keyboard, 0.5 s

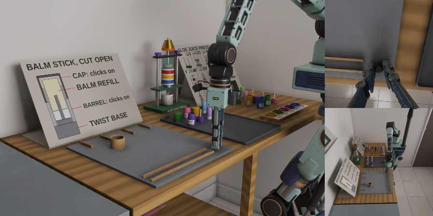R 181 409 1119, 0 100 0, 38 1 92, 21. Base. Camera 441, 0 26 97, 100 -1 0

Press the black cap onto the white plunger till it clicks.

> r8 x11
